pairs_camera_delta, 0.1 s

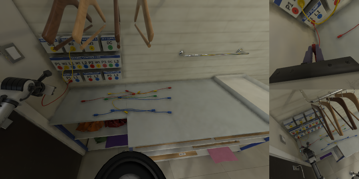R -521 -8 553, -35 2 94, 88 34 33, 12. Base. Camera 609, 0 -75 -67

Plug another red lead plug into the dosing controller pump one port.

position x=-42 y=-39 z=+12 rotation rx=-0.5 ry=-4.7 rz=-2.2 grip=-4 | base forward=+0 left=+0 turn_left=+0.0
